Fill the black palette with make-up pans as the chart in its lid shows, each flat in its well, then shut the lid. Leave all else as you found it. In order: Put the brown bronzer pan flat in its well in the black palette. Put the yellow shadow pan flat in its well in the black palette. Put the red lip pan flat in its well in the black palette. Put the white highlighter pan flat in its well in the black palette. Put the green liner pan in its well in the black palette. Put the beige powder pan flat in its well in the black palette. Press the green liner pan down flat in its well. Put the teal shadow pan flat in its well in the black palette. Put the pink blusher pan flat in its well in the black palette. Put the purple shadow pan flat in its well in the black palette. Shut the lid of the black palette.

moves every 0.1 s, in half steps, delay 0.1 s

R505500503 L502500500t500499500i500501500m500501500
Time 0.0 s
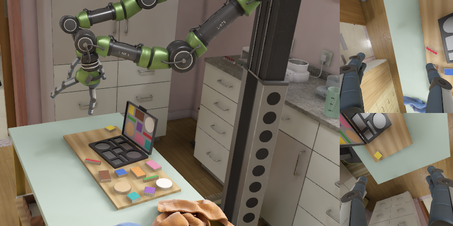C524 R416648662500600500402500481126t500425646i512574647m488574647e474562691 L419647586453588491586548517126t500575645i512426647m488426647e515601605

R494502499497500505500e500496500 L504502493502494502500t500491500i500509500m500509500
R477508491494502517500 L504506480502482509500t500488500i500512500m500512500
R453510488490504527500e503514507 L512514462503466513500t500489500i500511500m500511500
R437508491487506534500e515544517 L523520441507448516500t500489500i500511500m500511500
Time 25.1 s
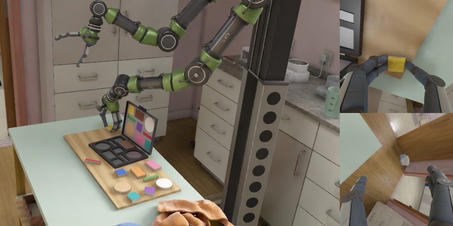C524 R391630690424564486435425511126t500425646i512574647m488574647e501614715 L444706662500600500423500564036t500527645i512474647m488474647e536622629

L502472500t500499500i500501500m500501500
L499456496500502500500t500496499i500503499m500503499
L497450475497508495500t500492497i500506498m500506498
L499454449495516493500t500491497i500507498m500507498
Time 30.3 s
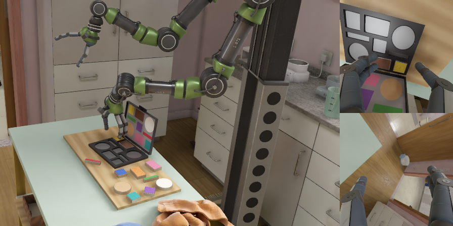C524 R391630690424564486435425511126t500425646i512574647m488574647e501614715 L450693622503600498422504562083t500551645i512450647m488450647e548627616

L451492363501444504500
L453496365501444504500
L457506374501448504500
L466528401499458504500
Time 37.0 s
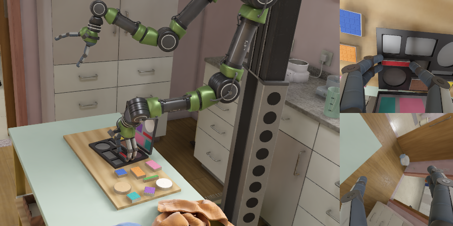C524 R391630690424564486435425511126t500425646i512574647m488574647e501614715 L467705600498600500437499578056t500537645i512463646m488463646e559630612

Lt500498500i500502500m500502500
Lt500501500i500499500m500499500
Lt500502500i500498500m500498500
Lt500503500i500497500m500496500
L502498500t500503500i500497500m500496500
L502480500i500497500
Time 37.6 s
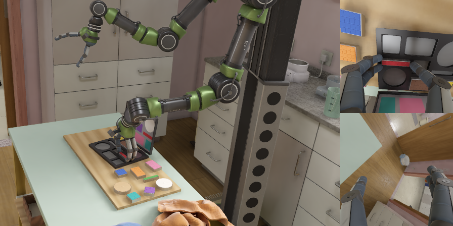C524 R391629690424564486435425511126t500425646i512574647m488574647e501614715 L467705600498600500437499578061t500540645i512461647m488462646e560630612

L503460496i500498500
L515446485500496500500t500501500i500499500
L533444468500488500500
L559456443500478500500
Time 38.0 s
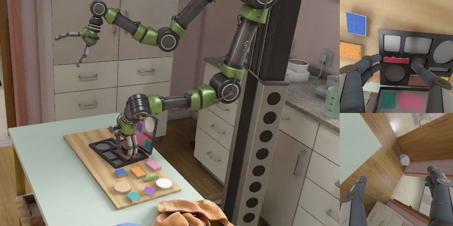C524 R391630690424564486435425511126t500425646i512574647m488574647e501614715 L468698599498600500436499577065t500541645i512459646m488459646e563631613

L582470423500468498500
L597482408500464498500
L605490401500460498500
L607494398500460498500
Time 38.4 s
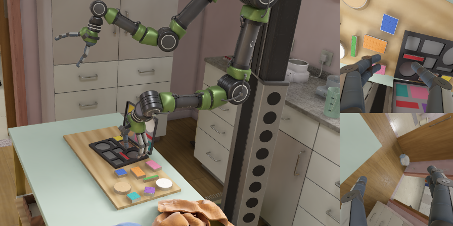C524 R391629690424564486435425511126t500425646i512574647m488574647e501614715 L480693587498600500424499565065t500542645i512459646m488459646e573632615

L607496398500460498500
L605500399498460498500
L602506403498462498500
L587522416498466498500
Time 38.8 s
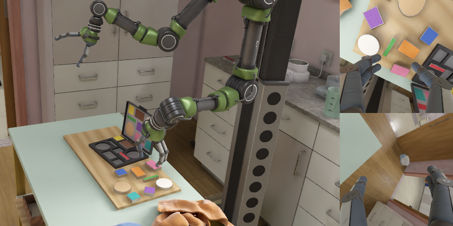C524 R391629690424564486435425511126t500425646i512574647m488574647e501614715 L498692570499600500411499546065t500542645i512459646m488459646e579632619

L569540433498474498500
L544554458498484498500
L523556478
L510540492
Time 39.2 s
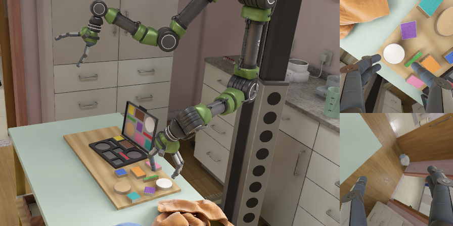C524 R391629690424564486435425511126t500425646i512574647m488574647e501614715 L508698560500600500406499533065t500542645i512459646m488459646e579632620

L502522498
hold
hold
hold
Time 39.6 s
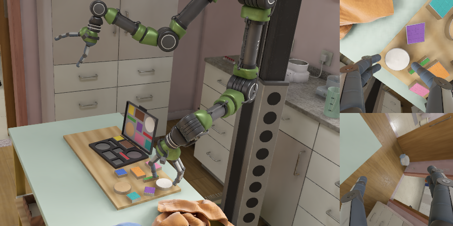C524 R391629690424564486435425511126t500425646i512574647m488574647e501614715 L509702559500600500406500533065t500542645i512459646m488459646e579632620

hold
hold
L502502502
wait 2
L500512502t500504500i500496500m500496500
L498520502500498500500
L498526502
